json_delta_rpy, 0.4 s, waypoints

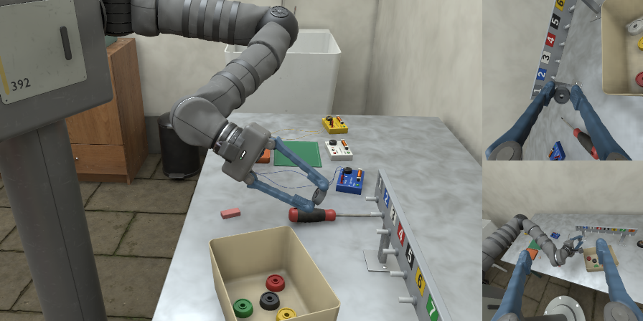R 348 -62 540, 48 72 -50, 80 -59 -9, 124. L 591 154 154, 88 19 -44, -36 -33 -87, 31. Camera 850 -454 558, -50 74 -46, 83 56 -1

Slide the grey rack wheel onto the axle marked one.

{"right": {"position": {"x": 0.1, "y": 0.0, "z": 0.0}}, "left": {"position": {"x": 29.3, "y": 41.9, "z": -15.4}, "rotation": {"roll": 14.3, "pitch": -14.9, "yaw": -1.3}, "grip": 0.00}}
